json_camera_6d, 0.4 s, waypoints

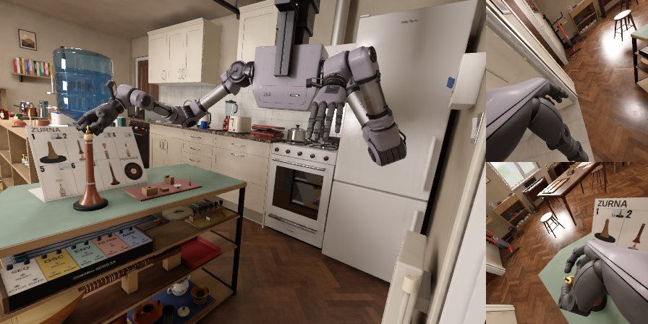R -537 -111 823, 14 71 -70, -95 29 11, 8, tips 15 30 108, 22 63 109, 5 44 74, -11 40 66, -27 38 59. L 205 -77 655, -9 98 19, 46 -13 88, 96, tips 15 12 123, 26 -105 124, 5 -106 125, -16 -106 122, -40 -102 103. Base. Camera 377, 8 -98 -20
{"right": {"position": [-0.537, -0.111, 0.823], "rotation": [-0.275, -0.647, -0.711, -0.952, 0.288, 0.106], "gripper": 0.008, "thumb": [0.015, 0.030, 0.108], "index": [0.022, 0.063, 0.109], "middle": [0.005, 0.044, 0.074], "ring": [-0.011, 0.040, 0.066], "little": [-0.027, 0.038, 0.059]}, "left": {"position": [0.205, -0.077, 0.655], "rotation": [-0.885, -0.165, 0.434, 0.457, -0.134, 0.880], "gripper": 0.096, "thumb": [0.015, 0.012, 0.123], "index": [0.026, -0.105, 0.124], "middle": [0.005, -0.106, 0.125], "ring": [-0.016, -0.106, 0.122], "little": [-0.040, -0.102, 0.103]}, "base": [0.000, 0.000, 0.000]}

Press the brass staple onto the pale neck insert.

{"right": {"position": [-0.537, -0.111, 0.823], "rotation": [-0.288, -0.640, -0.713, -0.948, 0.296, 0.117], "gripper": 0.004, "thumb": [0.016, 0.034, 0.108], "index": [0.022, 0.059, 0.109], "middle": [0.005, 0.043, 0.074], "ring": [-0.011, 0.041, 0.066], "little": [-0.027, 0.038, 0.059]}, "left": {"position": [0.205, -0.077, 0.655], "rotation": [-0.885, -0.166, 0.434, 0.457, -0.134, 0.879], "gripper": 0.096, "thumb": [0.015, 0.012, 0.123], "index": [0.026, -0.105, 0.124], "middle": [0.005, -0.106, 0.125], "ring": [-0.016, -0.106, 0.122], "little": [-0.040, -0.102, 0.103]}, "base": [0.000, 0.000, 0.000]}
